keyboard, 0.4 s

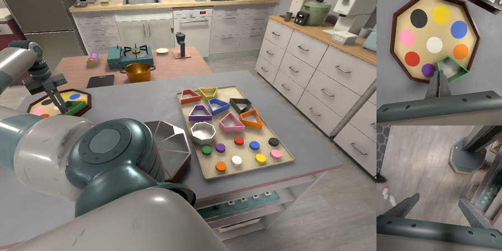R 526 242 -250, 0 100 0, -47 0 88, 128. L -565 496 614, 0 100 0, 71 0 71, 5. Base. Head 62 44. Camera 537, 0 70 72, 100 0 0

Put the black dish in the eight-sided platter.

L> r5 s1 z8
